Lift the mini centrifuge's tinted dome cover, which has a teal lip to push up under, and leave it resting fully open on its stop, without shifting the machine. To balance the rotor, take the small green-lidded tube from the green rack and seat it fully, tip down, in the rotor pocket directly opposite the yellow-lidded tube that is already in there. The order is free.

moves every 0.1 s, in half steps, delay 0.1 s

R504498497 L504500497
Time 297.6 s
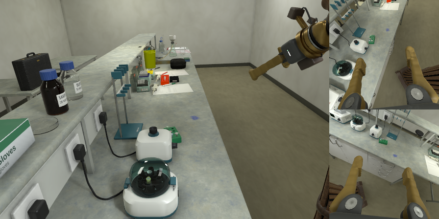C523 R633543502414549484481498598100e740478541 L569534403472559576589486543100e597451411

R503502495 L503502493
R503512495e485518505 L503512493e504522530
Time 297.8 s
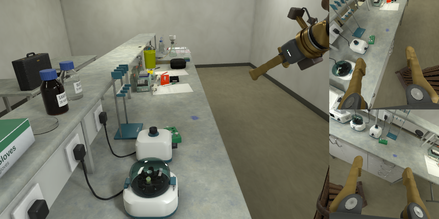C523 R633543502414549484481498598100e740478541 L569534403472559576589486543100e597451411

R503526495e485534505 L503526493e504536530
R503542495e485550505 L503542493e504552530
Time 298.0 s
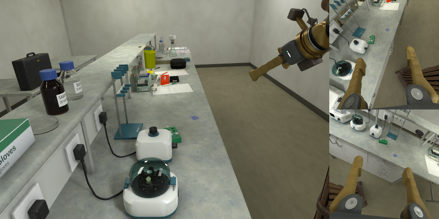C523 R633544502414549484481498598100e740479541 L569535403472559576589486543100e596452411

R503556495e483562507 L503554493e499562529
R501562496e481568510 L501562494e497568527
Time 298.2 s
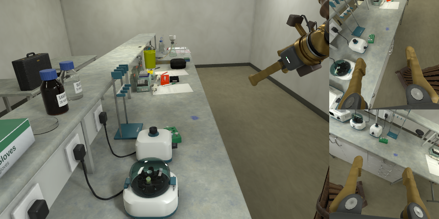C523 R633548502414549484481498598100e740482541 L569539402472559576589486543100e596455410

R501564496e481570510 L501562496e497568527
R502558498e483566507 L501558496e499566529
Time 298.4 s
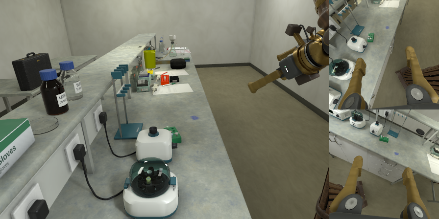C523 R633554502414549484480498598100e739490542 L569546402472559576589486543100e595462410

R502552500e485560505 L503552495e504562530
R502550500e486558503 L503550493e504562530
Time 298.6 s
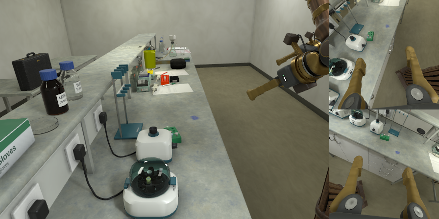C523 R633559502414549484481498598100e739495542 L569551403472559576589486543100e595466410

R502552498e484558503 L503552493e503562528
R502552498e485560505 L503552493e503562528
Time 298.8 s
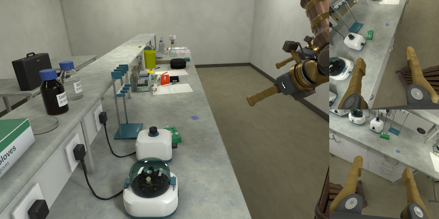C523 R633562502414549484481498598100e739497542 L569554403472559576589486543100e595469410

R502550498e484556503 L503550495e506560529
R502548498e486556503 L503548495e506560529
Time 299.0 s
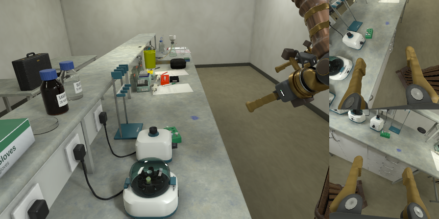C523 R633567502414549484481498598100e739501542 L569558402472559576589486543100e595473410

R504550497e486556503 L503550495e506560529
R503550495e486558503 L503550495e503562528
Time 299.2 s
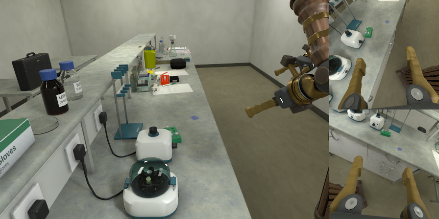C523 R633572502414549484481498598100e739507542 L569563403472559576589486543100e595479410

R501550496e486558503 L501552496e503562528
R502550498e486556503 L501550496e506562529
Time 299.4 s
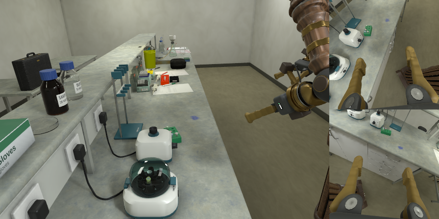C523 R633576502414549484481498598100e739512542 L569568403472559576589486543100e595484410

R502544498e488550500 L503544495e510560531
R502534498e489540498 L503532493e512552532
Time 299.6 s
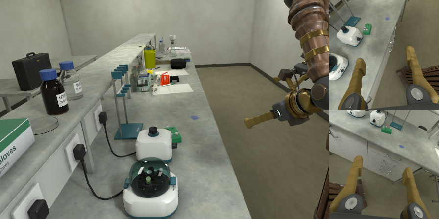C523 R633580502414549484481498598100e739516542 L569572403472559576589486543100e596488411

L503518493
hold
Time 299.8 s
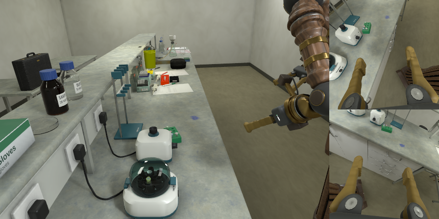C523 R633583502414549484481498598100e740518541 L569574402472559576589486544100e597491411

hold
hold
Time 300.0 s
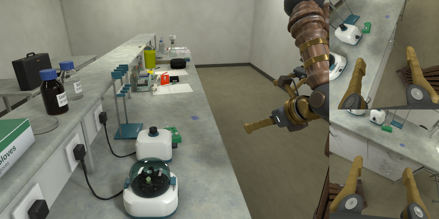C523 R633583502414549484481498598100e740518541 L569574402472559576589486543100e597491411

L488506488494496503460
L469512477489490506460
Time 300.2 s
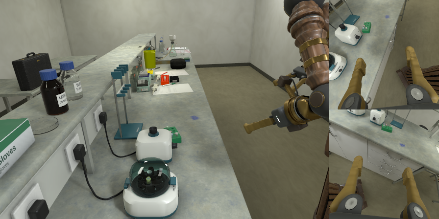C523 R633583502414549484481498598100e740518541 L569574402472559576589486544096e597491411

L444520464480484512460
L428524454474480515460
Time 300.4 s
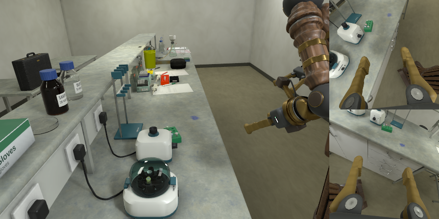C523 R633583502414549484481498598100e740518541 L565576400468562572587491548059e596492412

L417528448471476518461
L411528447467474518500
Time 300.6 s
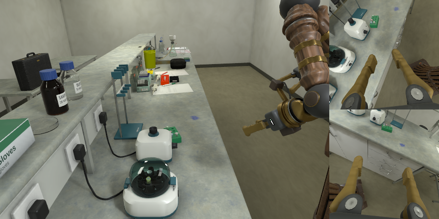C523 R633583502414549484481498598100e740518541 L560577397462565567586496552035e595493413

L408530446467472518500
L408530444465472521500
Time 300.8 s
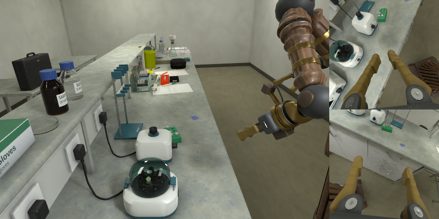C523 R633583502414549484481498598100e740518541 L550581392453569555580508559020e592497416

L408530444467472520500
L406532444465474521500
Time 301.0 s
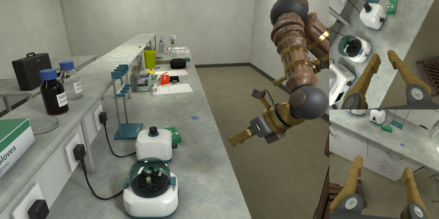C523 R633583502414549484481498598100e740518541 L543583388445571545575518564020e590500419

L405538447467474518500
L405546449469476518500
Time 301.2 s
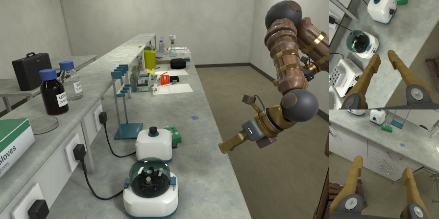C523 R633583502414549484481498598100e740518541 L535586384439571534569528566020e588505421

L411552458474478515500
L418556466480484512500
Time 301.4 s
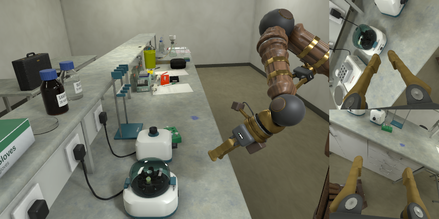C523 R633583502414549484481498598100e740518541 L527590380434571524564536568020e584510423

L429560477487488508500
L436562484491492506500
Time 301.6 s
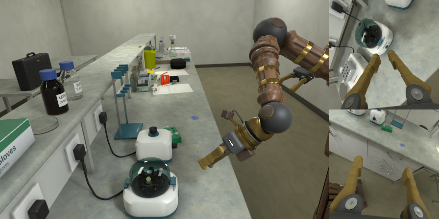C523 R633583502414549484481498598100e740518541 L520595378431570518560541569020e581516424

L447558490
L460548493
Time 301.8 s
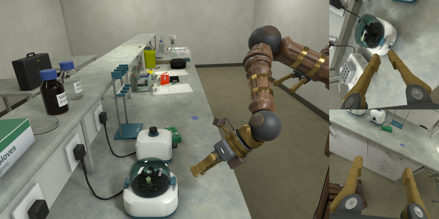C523 R633583502414549484481498598100e740518541 L515600377430570516559543569020e578521424

L477532498
L491514498
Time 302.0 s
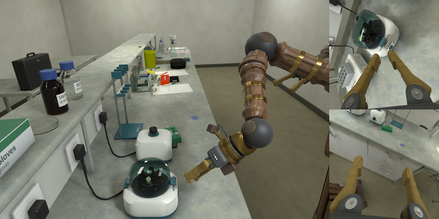C523 R633583502414549484481498598100e740518541 L513604377430570516558543569020e576523424

hold
hold
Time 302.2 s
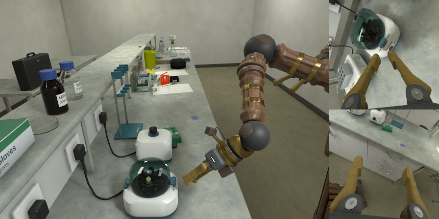C523 R633583502414549484481498598100e740518541 L512604377430570515558543569020e576524424

hold
hold
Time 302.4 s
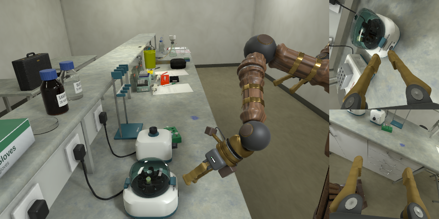C523 R633583502414549484481498598100e740518541 L512604377430570515558543569020e576524424

L503498495
hold
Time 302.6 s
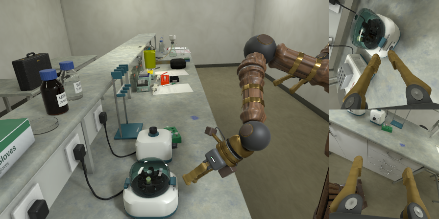C523 R633583502414549484481498598100e740518541 L512604377430570515558543569020e576524424

hold
L495506495
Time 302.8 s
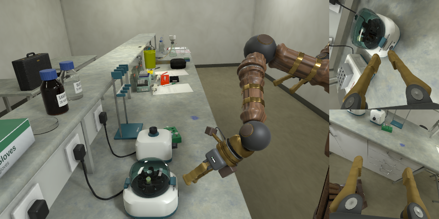C523 R633583502414549484481498598100e740518541 L512604377430570515558543569020e576524424

L487512496500502500500
L475522497
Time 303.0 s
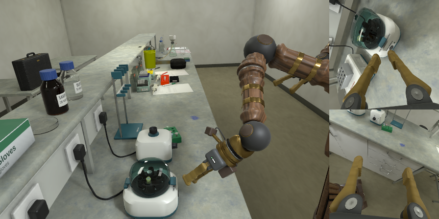C523 R633583502414549484481498598100e740518541 L512605377430570516558543569020e576525423

L469526498502504500500
L467528498502504500500
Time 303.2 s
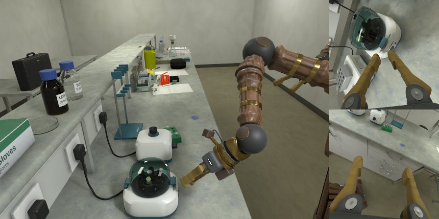C523 R633583502414549484481498598100e740518541 L510606377430570516559543568020e575526423

L469526498502504500500
L477520496504502499500
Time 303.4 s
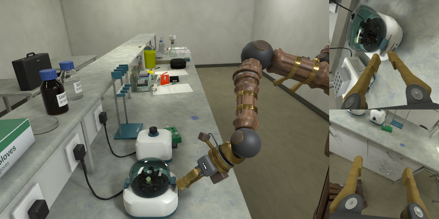C523 R633583502414549484481498598100e740518541 L506609377430570518560543568020e573529421

L483514497506502497500
L489510498507502497500
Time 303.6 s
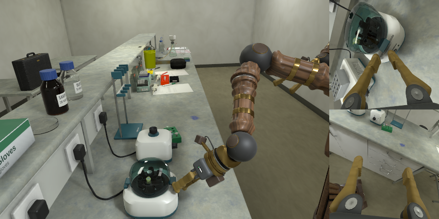C523 R633583502414549484481498598100e740518541 L504611377431570519560541568020e572530419

L493508497509502496500
L498510498509500496500
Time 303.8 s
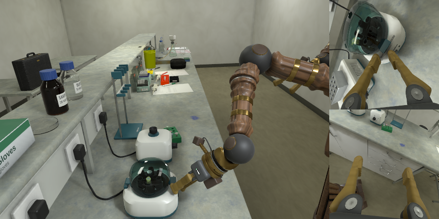C523 R633583502414549484481498598100e740518541 L503612377432570521561539569020e571530418

L500510498
L500508498
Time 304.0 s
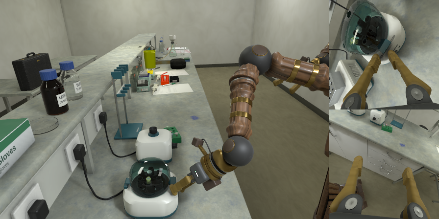C523 R633583502414549484481498598100e740518541 L503613377433570523562537570020e570531416

L502504498502500500500
L502504498502500500500
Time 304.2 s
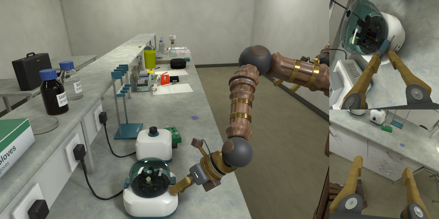C523 R633583502414549484481498598100e740518541 L503613377432570523561537570020e570531416

hold
hold
